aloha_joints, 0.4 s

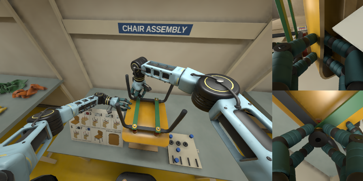R joints 95 -1 -101 54 -79 84 98, 547 25 1059, 0 0 -100, -72 70 0, 12, tips 19 -13 130, 19 16 131, -19 14 131, -19 -14 131. L joints 56 36 -82 55 -19 73 61, 512 88 979, -11 -98 -17, 10 16 -98, 1, tips 19 10 130, 19 -7 130, -19 -7 131, -19 11 130. Torso joints 798. Base. Camera 137 8 1502, 72 6 -70, 8 -100 0
[0.976, 0.629, -1.431, 0.964, -0.332, 1.266, 1.066, 0.01, 0.019, 0.010, 0.130, 0.019, -0.007, 0.130, -0.019, -0.007, 0.131, -0.019, 0.011, 0.130, 1.663, -0.015, -1.760, 0.947, -1.386, 1.472, 1.714, 0.11, 0.019, -0.013, 0.130, 0.019, 0.016, 0.131, -0.019, 0.014, 0.131, -0.019, -0.014, 0.131, 0.798, 0.000, 0.000, 0.000]

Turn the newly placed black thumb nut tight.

[0.981, 0.635, -1.435, 0.973, -0.338, 1.261, 1.072, 0.00, 0.019, -0.017, 0.112, 0.019, 0.025, 0.109, -0.019, 0.026, 0.108, -0.018, -0.029, 0.094, 1.661, -0.016, -1.756, 0.947, -1.390, 1.476, 1.603, 0.14, 0.019, -0.015, 0.130, 0.019, 0.016, 0.131, -0.019, 0.017, 0.131, -0.019, -0.016, 0.131, 0.798, 0.000, 0.000, 0.000]
